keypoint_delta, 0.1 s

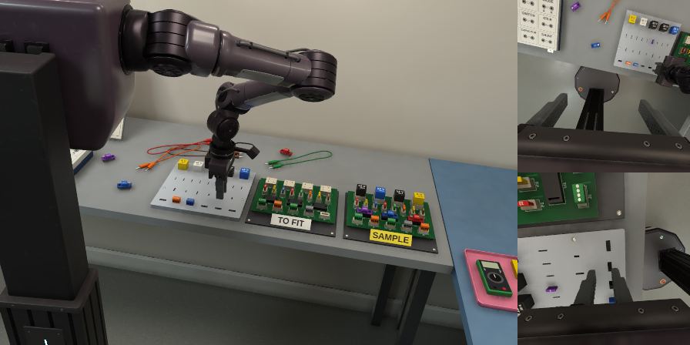R -59 773 1145, 0 100 0, -18 0 -98, 24. L -309 409 1141, 0 100 0, 100 0 -5, 110. Base. Camera 824, 3 52 85, 100 -6 0

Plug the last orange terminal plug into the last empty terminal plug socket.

R446500507500500499500500499 L500500500 B500500500
